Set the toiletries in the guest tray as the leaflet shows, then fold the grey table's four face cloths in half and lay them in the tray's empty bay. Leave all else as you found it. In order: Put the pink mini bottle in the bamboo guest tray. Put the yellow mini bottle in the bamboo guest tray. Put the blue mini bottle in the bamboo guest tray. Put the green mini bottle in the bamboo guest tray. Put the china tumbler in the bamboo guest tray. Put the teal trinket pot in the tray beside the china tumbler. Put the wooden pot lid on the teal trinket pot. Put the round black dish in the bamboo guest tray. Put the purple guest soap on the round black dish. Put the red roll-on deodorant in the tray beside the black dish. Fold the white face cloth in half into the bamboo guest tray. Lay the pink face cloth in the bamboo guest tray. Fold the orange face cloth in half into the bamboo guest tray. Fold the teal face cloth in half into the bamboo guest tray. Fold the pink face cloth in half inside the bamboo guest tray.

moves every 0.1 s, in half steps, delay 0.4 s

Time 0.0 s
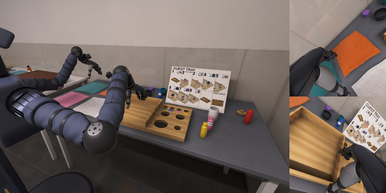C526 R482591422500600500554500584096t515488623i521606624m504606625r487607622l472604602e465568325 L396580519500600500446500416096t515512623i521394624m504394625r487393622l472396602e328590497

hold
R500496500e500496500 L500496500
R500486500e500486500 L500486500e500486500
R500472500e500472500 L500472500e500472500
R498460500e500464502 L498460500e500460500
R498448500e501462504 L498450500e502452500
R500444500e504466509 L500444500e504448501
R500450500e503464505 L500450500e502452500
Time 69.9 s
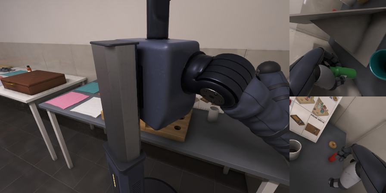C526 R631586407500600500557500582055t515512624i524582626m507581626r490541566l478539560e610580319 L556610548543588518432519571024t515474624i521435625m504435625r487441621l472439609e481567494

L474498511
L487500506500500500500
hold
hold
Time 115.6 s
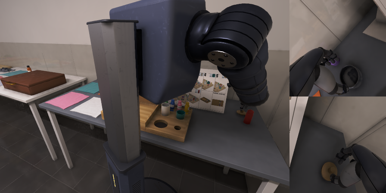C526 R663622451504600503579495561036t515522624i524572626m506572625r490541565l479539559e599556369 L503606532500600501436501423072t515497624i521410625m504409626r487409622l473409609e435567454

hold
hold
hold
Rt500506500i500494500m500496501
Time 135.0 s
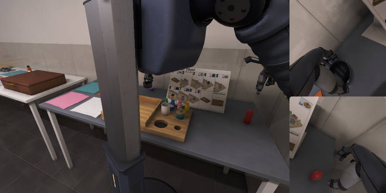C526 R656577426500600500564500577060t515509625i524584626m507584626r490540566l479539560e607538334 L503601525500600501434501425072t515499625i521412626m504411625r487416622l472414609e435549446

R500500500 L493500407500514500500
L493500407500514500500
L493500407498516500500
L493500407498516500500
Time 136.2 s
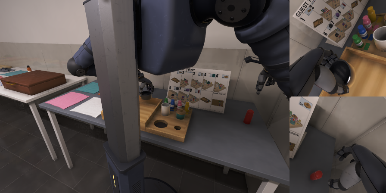C526 R656577425500600500564500577060t515509625i524584626m507584626r490540566l479539560e607538334 L499602469500600500414500449072t515499625i521412626m504411625r487416622l472414609e415535410

L514498413498514500500e503478452
L525500419500514500500e504488466
L538500428500512500500e504500487
L544500435498512500500e508512499
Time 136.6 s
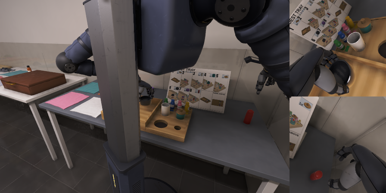C526 R655577425500600500564500577060t515509625i524584626m507584626r490540566l479539560e607538334 L498602449499600500409500458072t515499625i521412626m504411625r487416622l472414609e413528398

L552500440498510498500e513522504
L555502445500508498500e519530508
L554502449500508500500e522534512
L551504454500508500500e523534518
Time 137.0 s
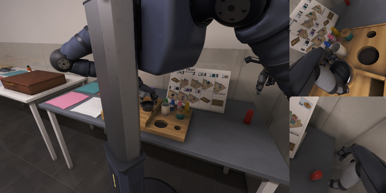C526 R656577425500600500564500577060t515509625i524584626m507584626r490540566l479539560e607538334 L504602432499600500406500467072t515499625i521412626m504411625r487416622l472414609e414528393

L539512466498506500500e518530524
L524522478e512524525
L512530490500502500500
L505532495
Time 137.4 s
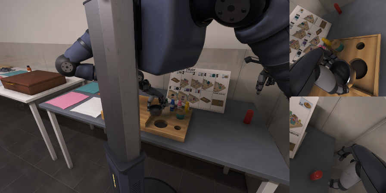C526 R656577425500600500564500577060t515509625i524584626m507584626r490540566l479539560e607538334 L516602421500600500404500473072t515499625i521412626m504411625r487416622l472414609e419534395

L503532496
L500532498
L500528500
L498520502
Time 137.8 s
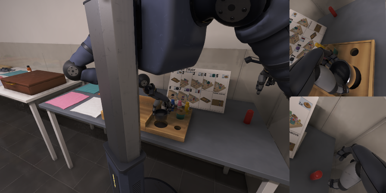C526 R656577425500600500564500577060t515509625i524584626m507584626r490540566l479539560e607538334 L521609417500600500403500476072t515499625i521412626m504411625r487416622l472414609e422539398

L500510502
hold
hold
hold
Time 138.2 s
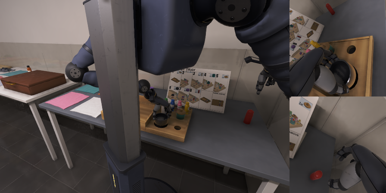C526 R656577425500600500564500577060t515509625i524584626m507584626r490540566l479539560e607538334 L521615416500600500403500476072t515499625i521412626m504411625r487416622l472414609e423540398

L498502498
L498504500
L498508500
L500510500
L500512500
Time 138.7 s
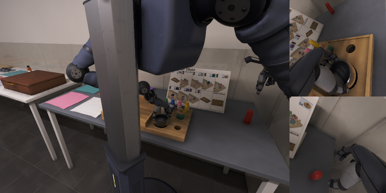C526 R656577425500600500564500577060t515509625i524584626m507584626r490540566l479539560e607538334 L521615417500600500403500476072t515499625i521412626m504411625r487416622l472414609e423540398

L500512500
L500512500
L500512500
L500512500
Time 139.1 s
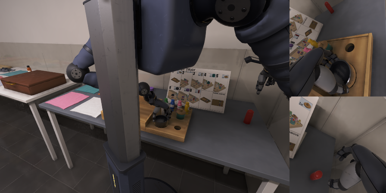C526 R656577425500600500564500577060t515509625i524584626m507584626r490540566l479539560e607538334 L521618416500600500403500476072t515499625i521412626m504411625r487416622l472414609e424541398

L500510500
hold
L500500500
hold
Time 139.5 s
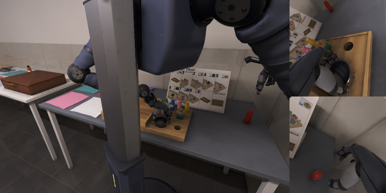C526 R656577425500600500564500577060t515509625i524584626m507584626r490540566l479539560e607538334 L521620416500600500403500476072t515499625i521412626m504411625r487416622l472414609e425542399

hold
L500502500t500490500i500506500m500504499r500501500
Lt500499500i500501500m500501500r500501500
Lt500501500i500498500m500498500r500498500l500498500
Lt500502500i500497500m500497500r500497500l500497500
Lt500503500i500496500m500496500r500495500l501499500
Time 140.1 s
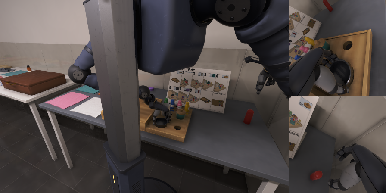C526 R656577425500600500564500577060t515509625i524584626m507584626r490540566l479539560e607538334 L521622417500600500403500476072t515499625i521412626m504411625r487416622l472414609e425542399

Lt500507499i500489500m500489500r500488500l500491497
Lt500508499i500489500r500484500l500489496
Lt500504500m500492500l500488495
Ll500493497
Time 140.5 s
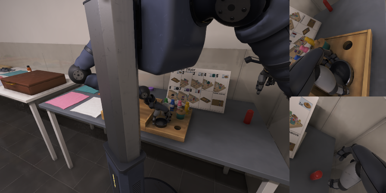C526 R656577425500600500564500577060t515509625i524584626m507584626r490540566l479539560e607538334 L521622417500600500403500476079t515502624i521409626m504408625r487413622l472411609e425542399

hold
hold
L500490500t500496500i499502500m500504500r500503500l500503502
L500476500t500495500i499508500r500504500l500504502
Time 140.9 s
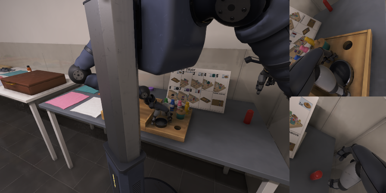C526 R656577425500600500564500577060t515509625i524584626m507584626r490540566l479539560e607538334 L521622417500600500403500476096t515509624i522398626m504398625r487398622l472399604e425542399

L500460500i500503500m500505500r500504500l500504502
L500448500t500496500i500503500m500505500r500504500
L497442504i500499500m500501500r500504500
L492442511500498500500t500491501i500504500m500502500
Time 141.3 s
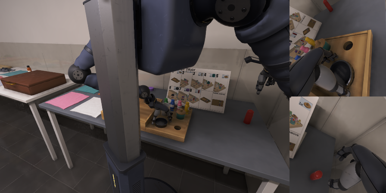C526 R656577425500600500564500577060t515509625i524584626m507584626r490540566l479539560e607538334 L521619417500600500403500476089t515505625i521402626m504400625r487400622l472402606e424541399

L480452531500494500500t500498500i500499500
L466466553500490500500t500491501i500503501m500503500
L455480571500486500500t500503500i500500499m500501500
L449488578500484500500t500503499
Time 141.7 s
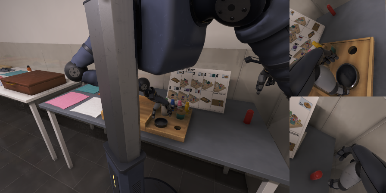C526 R656577425500600500564500577060t515509625i524584626m507584626r490540566l479539560e607538334 L520606418500600500403500475078t515498625i521406626m504404625r487405622l472404607e421538398

L450492582500484500500
L454494585500482500500
L461496590500480502500
L471498594500478502500t500501500
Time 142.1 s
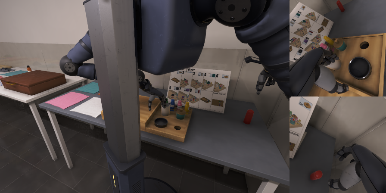C526 R656577425500600500564500577060t515509625i524584626m507584626r490540566l479539560e607538334 L511602431500600500406500466077t515498625i521406625m504406625r487405622l472404607e414532405

L486500601502474500500
L495502605502472500500
L505504605500472500500
L509504605500472500500
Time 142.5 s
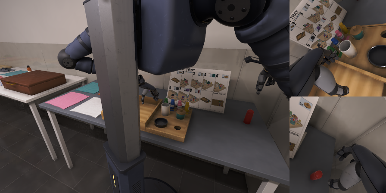C526 R656577425500600500564500577060t515509625i524584626m507584626r490540566l479539560e607538334 L503601450500600499412500453080t515500624i521406625m504406625r487405622l472404607e409528415

L509504607502470500500
L509504605502470502500
L509504605502470502500
L509504605502472500500
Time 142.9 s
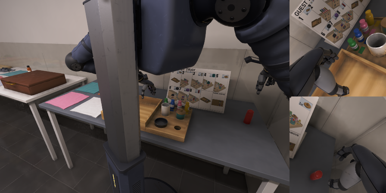C526 R656577425500600500564500577060t515509625i524584626m507584626r490540566l479539560e607538334 L503602473500600499423500436080t515501624i521406625m504406625r487405622l472404607e415535423

L509506605500472500500
L509504605500470500500
L509504605502470500500
L509504605502472500500
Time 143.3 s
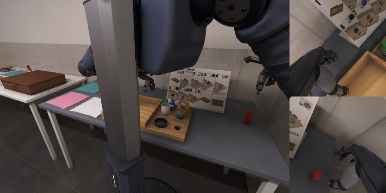C526 R656577425500600500564500577060t515509625i524584626m507584626r490540566l479539560e607538334 L505603495500600500439499421080t515501624i521406625m504406625r487405622l472404607e425545431

L509504605502472500500
L509502605502470500500
L509504605502470500500
L509504605502470500500
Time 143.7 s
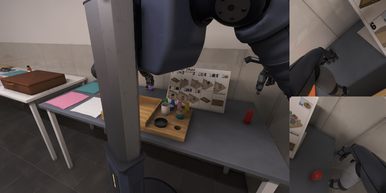C526 R656577425500600500564500577060t515509625i524584626m507584626r490540566l479539560e607538334 L507605518500600499457499410080t515501624i521406625m504406625r487405622l472404607e437551442

L510504601502472500500
L509504595502474500500
L508512579502480500500
L507522560502484502500
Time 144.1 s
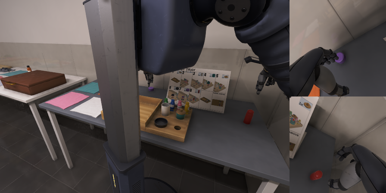C526 R656577425500600500564500577060t515509625i524584626m507584626r490540566l479539560e607538334 L509605541500600499478499402080t515501624i521406625m504406625r487405622l472404607e453554454

L507534538502490502500
L508540522502496500500
L506536511
L503524507
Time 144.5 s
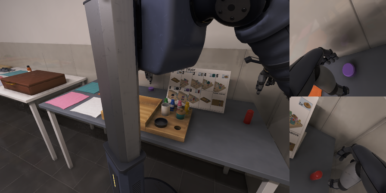C526 R656577425500600500564500577060t515509625i524584626m507584626r490540566l479539560e607538334 L511608558500600499494499400080t515501624i521406625m504406625r487405622l472404607e467551465

L502514502
hold
hold
hold
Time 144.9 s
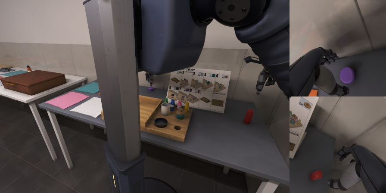C526 R656577425500600500564500577060t515509625i524584626m507584626r490540566l479539560e607538334 L512616562500600499496499400080t515501624i521406625m504406625r487405622l472404607e473550468

L500508498
L500516498
L502524498
L502528500
L502532500
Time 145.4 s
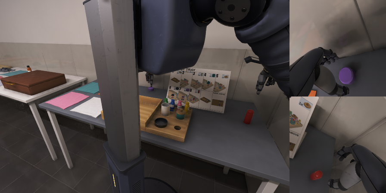C526 R656577425500600500564500577060t515509625i524584626m507584626r490540566l479539560e607538334 L512617562500600500496500400080t515501624i521406625m504406625r487405622l472404607e474550468

L500530500
L500526498
L500518498
hold
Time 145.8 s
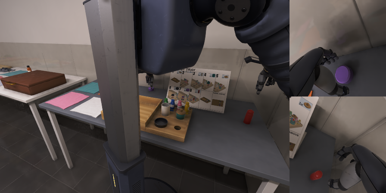C526 R656577425500600500564500577060t515509625i524584626m507584626r490540566l479539560e607538334 L512623562500600500496500400080t515501624i521406625m504406625r487405622l472404607e477549469

L500502500
hold
hold
Lt500494500i500506500m500504500r500503500l500503501
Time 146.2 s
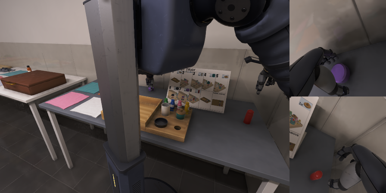C526 R656577425500600500564500577060t515509625i524584626m507584626r490540566l479539560e607538334 L513627561500600500496500400080t515501624i521406625m504406625r487405622l472404607e479549470

Lt500493500i500507500m500505500r500504500l500504502
Li500507500m500505500r500504500
Lt500494500i500506500m500505500r500504500l500506502
Lt500494500i500507500m500505500r500504500l500508501
Lt500494500i500506500m500505500r500504500
Lt500495500i500506500m500505500r500505500l500505500
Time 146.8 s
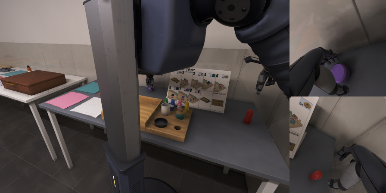C526 R656577425500600500564500577060t515509625i524584626m507584626r490540566l479539560e607538334 L513627561500600500496500400069t515495624i521412625m504410625r487408622l472407608e479549470

Lt500496500i500505500m500505500r500505500l500505500
Lt500496500i500505500m500505500r500505500l500505500
Lt500496500i500505500m500505500r500505500l500505500
Lt500501500i500499500m500505500r500505500l500505500
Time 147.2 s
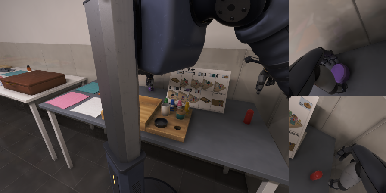C526 R656577425500600500564500577060t515509625i524584626m507584626r490540566l479539560e607538334 L513627561500600500496500400057t515489624i521419625m504415625r487413622l472415609e479549470

Lm500505500r500505500l500505500
Lt500499500i500501500m500501500r500507500l500503500
Lt500491500i500504500r500506500
Lt501484499i500507500m500502499
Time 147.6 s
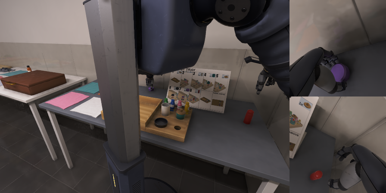C526 R656577425500600500564500577060t515509625i524584626m507584626r490540566l479539560e607538334 L513627561500600500496500400050t515487624i521422625m504421626r488420622l472422609e479549470

Lt501482498i500508499m500503499
Lm500505499
Lt501484497i499511498m500507498r500502500l500502500
hold
